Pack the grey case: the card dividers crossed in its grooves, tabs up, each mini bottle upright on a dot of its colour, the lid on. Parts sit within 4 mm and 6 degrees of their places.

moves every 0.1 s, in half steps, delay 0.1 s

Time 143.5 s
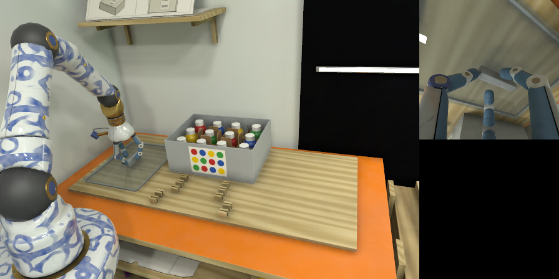C527 R413643505504599510539490591038t500474647i524514647m476514647e397526439

R500508500t500499500i496498500m504497500
Ri496498500m504497500
Ri496497500m505498500
Ri496497500m505498500
Ri496497500m505498500
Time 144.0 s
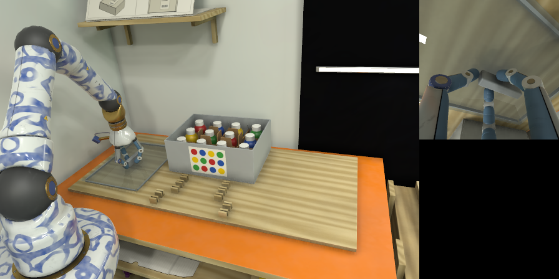C527 R413646505504599510539489591030t500474647i518511647m482510647e397528440

Ri495498500m504497500
Ri499500500m504497500
Ri500500499m505497500
Rt500503499i494497497m504498497
Rt500510497i486492493m512493493
Rt500517493i477487487m520488486
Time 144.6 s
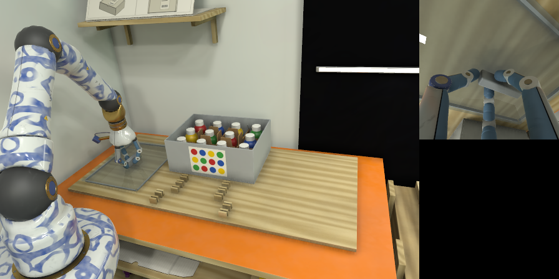C527 R413646505504599510539489591022t500475646i516509647m488507647e397528440

Rt500515494i479489488m519490488
Rt500513494
hold
hold
hold
hold
R500496500
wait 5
R501494498
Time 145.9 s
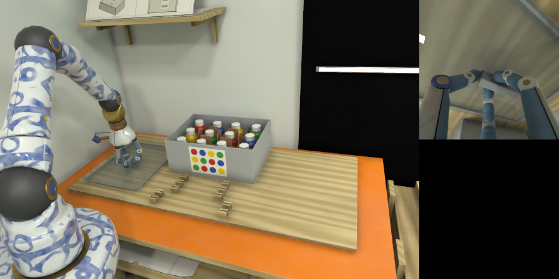C527 R413646505504599510539490591019t500477646i515508646m488506646e397528440

R501486498i480491489m519492489
R500460500
R500432500503500499500
R500408500t500514494i477488486m521490486
R499396497503500499500t500516493i475487484m524488484
